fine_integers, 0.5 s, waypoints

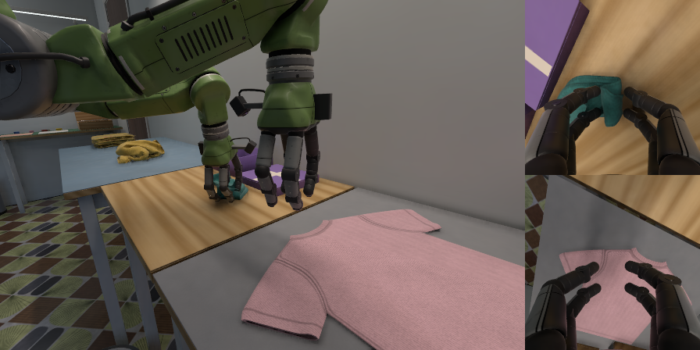R 459 -346 111, 0 0 -100, 86 52 1, 36, tips 18 -26 146, 18 26 147, -18 26 146, -18 -26 146. L 488 -53 21, 16 14 -98, -74 -64 -22, 33, tips 18 24 147, 18 -25 147, -18 -24 147, -18 25 146. Base. Camera 242 -617 241, 51 81 -28, 84 -54 -4
45866,-34633,11125,15452,27342,94,3581,1831,-2607,14610,1842,2574,14655,-1842,2613,14604,-1842,-2594,14632,48752,-5319,2089,-26751,12228,-1339,3260,1828,2370,14675,1842,-2491,14652,-1842,-2442,14667,-1842,2481,14641,0,0,0

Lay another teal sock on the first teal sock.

45885,-34622,11119,15452,27341,80,3559,1831,-2614,14608,1842,2589,14654,-1842,2620,14598,-1842,-2604,14627,49233,-4886,1973,-26432,12085,-1511,1512,1827,1409,14675,1842,-1576,14655,-1842,-1521,14668,-1842,1562,14643,-1,-5,0
